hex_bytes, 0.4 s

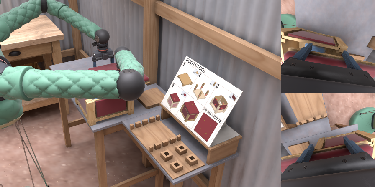R -84 899 1471, 3 100 -7, -89 -1 -46, 98. L -223 902 1737, 0 100 2, 89 0 46, 100. Base. Camera 1103, 0 53 85, 100 -1 0

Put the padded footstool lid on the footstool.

766A388048008008001BF8A35CD81A800800800178800800800
